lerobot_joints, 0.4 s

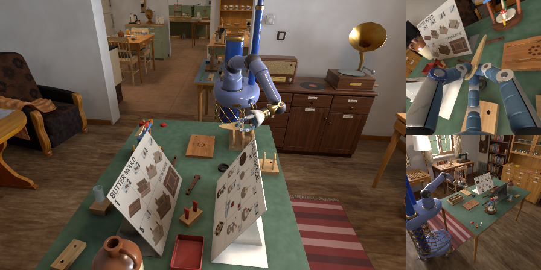R joints -17 67 14 65 -90 84 -79, 709 28 204, 44 -86 -27, -53 0 -85, 0, tips 0 -11 146, 6 4 146, -6 4 146. Torso joints 572. Base. Camera 1880 -43 801, -87 -8 -49, -10 100 1
{"j1.pos": -16.9, "j2.pos": 66.9, "j3.pos": 13.7, "j4.pos": 64.5, "j5.pos": -90.4, "j6.pos": 84.4, "j7.pos": -78.7, "grip.pos": 0, "thumb_x.pos": 0.0, "thumb_y.pos": -10.5, "thumb_z.pos": 146.5, "index_x.pos": 5.6, "index_y.pos": 4.4, "index_z.pos": 145.5, "middle_x.pos": -5.6, "middle_y.pos": 4.3, "middle_z.pos": 145.7, "t1.pos": 572.5, "forward.pos": 0.0, "left.pos": 0.0, "turn_left.pos": 0.0}

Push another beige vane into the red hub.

{"j1.pos": -16.7, "j2.pos": 66.7, "j3.pos": 13.7, "j4.pos": 65.0, "j5.pos": -90.5, "j6.pos": 84.2, "j7.pos": -78.5, "grip.pos": 0, "thumb_x.pos": 0.0, "thumb_y.pos": 2.5, "thumb_z.pos": 139.8, "index_x.pos": -8.2, "index_y.pos": -4.4, "index_z.pos": 135.6, "middle_x.pos": 8.7, "middle_y.pos": -5.1, "middle_z.pos": 136.1, "t1.pos": 572.4, "forward.pos": 2.2, "left.pos": -101.9, "turn_left.pos": 0.5}
